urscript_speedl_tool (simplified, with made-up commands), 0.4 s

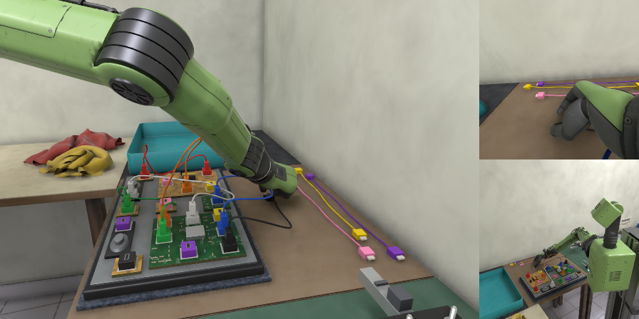R 79 329 738, -15 72 67, 99 9 13, 15, tips 15 26 125, 15 68 126, 6 44 71, -10 40 65. Base. Camera 359, 0 32 95, 100 1 0

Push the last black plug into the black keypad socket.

speedl(in_tool([-0.007, -0.008, -0.012, 0.32, 0.09, -0.32]), a=5)
rq_move(213)
set_thumb([0.000, 0.000, 0.000])
set_index([0.000, 0.000, 0.000])
set_middle([0.000, 0.000, 0.002])
set_ring([0.000, 0.000, 0.000])
set_base([0.000, 0.000, 0.000])
